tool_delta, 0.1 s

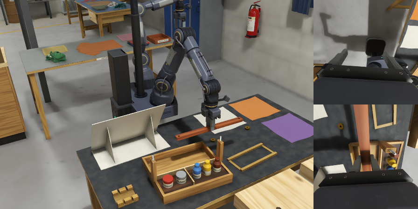R 238 854 1311, 1 100 0, 39 -1 -92, 27. L 145 577 2229, 0 100 0, 40 0 -92, 110. Base. Camera 1060, -2 48 88, 100 4 0

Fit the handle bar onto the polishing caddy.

R458510485500499502473 L500500500500500500500 B500500500
